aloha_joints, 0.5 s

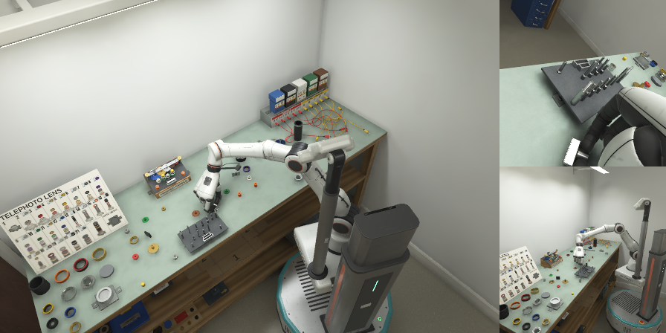R joints -49 32 79 14 87 -127, 346 542 817, -1 0 -100, -75 67 0, 1, tips 24 50 154, 26 82 156, 9 62 90, -14 60 81, -31 59 73. Torso joints 314. Base. Camera -673 519 2110, 69 -12 -72, -23 -97 -7
[-0.862, 0.550, 1.377, 0.236, 1.526, -2.219, 0.01, 0.024, 0.050, 0.154, 0.026, 0.082, 0.156, 0.009, 0.062, 0.090, -0.014, 0.060, 0.081, -0.031, 0.059, 0.073, 0.314, 0.000, 0.000, 0.000]

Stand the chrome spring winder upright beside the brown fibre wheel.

[-0.862, 0.545, 1.371, 0.230, 1.536, -2.217, 0.00, 0.025, 0.054, 0.153, 0.026, 0.078, 0.155, 0.009, 0.063, 0.089, -0.015, 0.061, 0.080, -0.031, 0.059, 0.073, 0.314, 0.000, 0.000, 0.000]
